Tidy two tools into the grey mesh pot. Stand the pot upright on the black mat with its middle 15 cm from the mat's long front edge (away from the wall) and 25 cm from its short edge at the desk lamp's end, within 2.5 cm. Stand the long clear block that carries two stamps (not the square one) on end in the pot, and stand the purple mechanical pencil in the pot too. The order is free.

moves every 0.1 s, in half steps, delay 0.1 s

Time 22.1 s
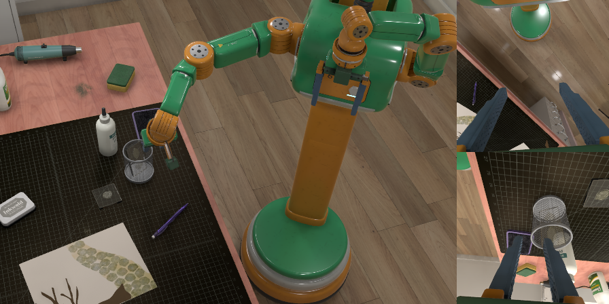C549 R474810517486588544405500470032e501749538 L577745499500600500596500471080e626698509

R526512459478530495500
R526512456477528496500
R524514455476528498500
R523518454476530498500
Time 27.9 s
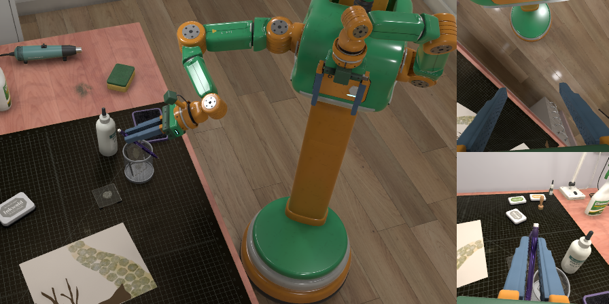C549 R456789511408540498498500600012e496751559 L577745499500600500596500471080e626698509

R480478540501526527500e499484476
R481478536502528525500e503492466
R484484531504528524500e505502463
R488492524505526522500e508500452
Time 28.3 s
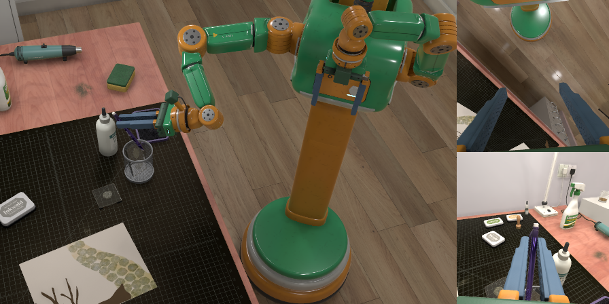C549 R451784519404521518518500598012e496750553 L577745499500600500596500471080e626698509

R492498519506526524500e514486436
R496496515506524524500e519488433
R498496509505522519500e523502441
R501498506502514510500
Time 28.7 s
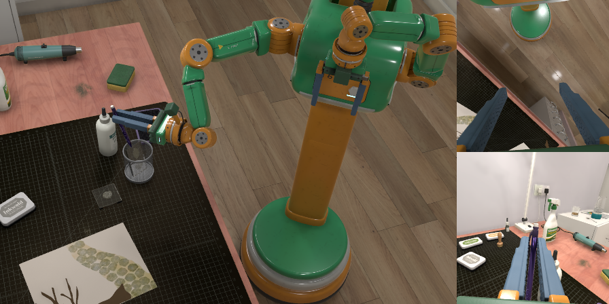C549 R449784522407502536536500593012e500749539 L577745499500600500596500471080e626698509

hold
hold
hold
R508520499
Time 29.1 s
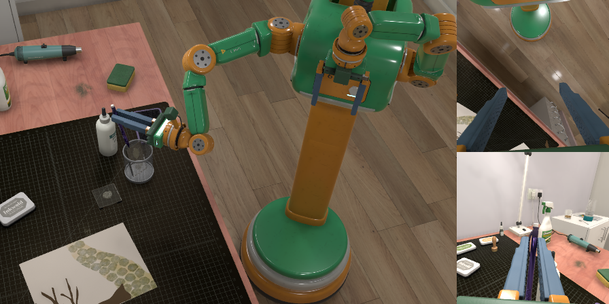C549 R448784522407502537537500593012e501749538 L577745499500600500596500471080e626698509

R512540495
R516558493
R521568494
R522570495
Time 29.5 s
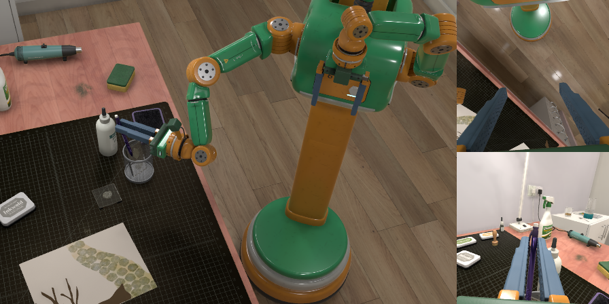C549 R452796520407501537537500593012e505757533 L577745499500600500596500471080e626698509

R521568494
R517558496
R515546497
R513534497
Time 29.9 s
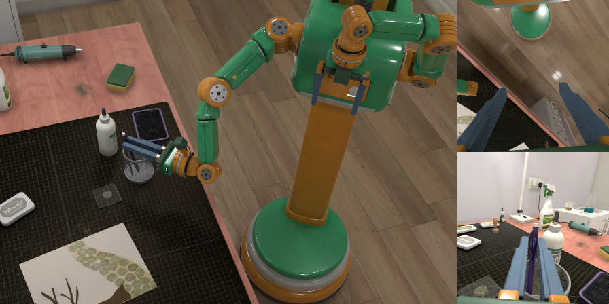C549 R455809519407501537537500593012e513768529 L577745499500600500596500471080e626698509

R508522499
R504510501
hold
hold
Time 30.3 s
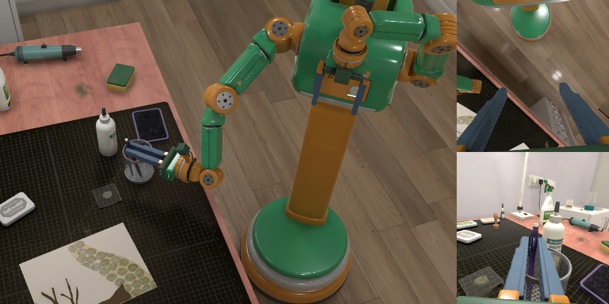C549 R456812519407501537537501593012e515771528 L578745499500600500596500471080e626698509

R503502500501500498500
hold
hold
R502502501501500498513
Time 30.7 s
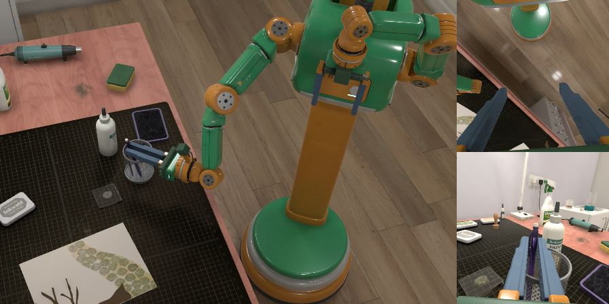C549 R456812519407501537537500593012e515771528 L578745499500600500596500471080e626698509

hold
R502500501500500500500
hold
R506494502
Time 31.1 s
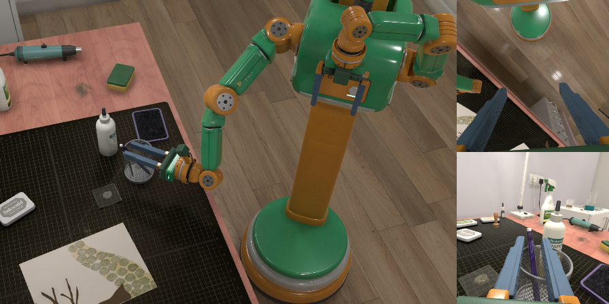C549 R456813519407502537537500593025e515771528 L577745499500600500596500471080e626698509

R518478497
R532462490
R549456481e494464485
R565456476500500500540e514454462
